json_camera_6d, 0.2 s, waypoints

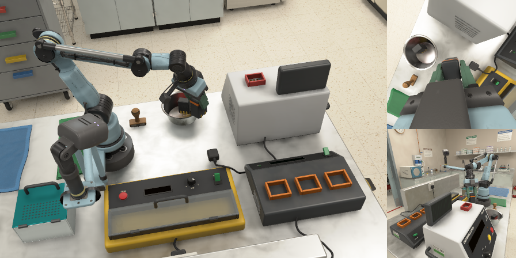R 16 -89 1273, 28 45 85, 76 43 -48, 41. Camera 1046, -5 -69 -72
{"arm": {"position": [0.016, -0.089, 1.273], "rotation": [0.583, -0.782, 0.222, 0.764, 0.434, -0.477], "gripper": 0.041}}

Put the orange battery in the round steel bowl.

{"arm": {"position": [-0.021, -0.119, 1.310], "rotation": [0.428, -0.855, 0.294, 0.877, 0.314, -0.363], "gripper": 0.001}}
